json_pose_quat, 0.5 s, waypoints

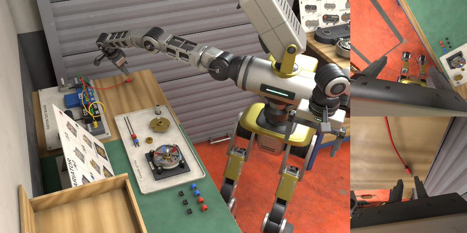R -61 -755 73, -36 18 -91, -43 -90 0, 30. L 373 153 387, 0 0 -100, 0 -100 0, 110. Base. Camera 1165 158 1096, -67 -35 -66, -46 89 0
{"right": {"position": [-0.061, -0.755, 0.073], "rotation": [0.047, -0.954, 0.216, 0.202], "gripper": 0.030}, "left": {"position": [0.373, 0.153, 0.387], "rotation": [0.000, 1.000, 0.001, 0.000], "gripper": 0.110}, "base": [0.000, 0.000, 0.000]}

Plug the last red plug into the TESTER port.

{"right": {"position": [-0.065, -0.752, 0.041], "rotation": [0.032, -0.958, 0.130, 0.253]}}
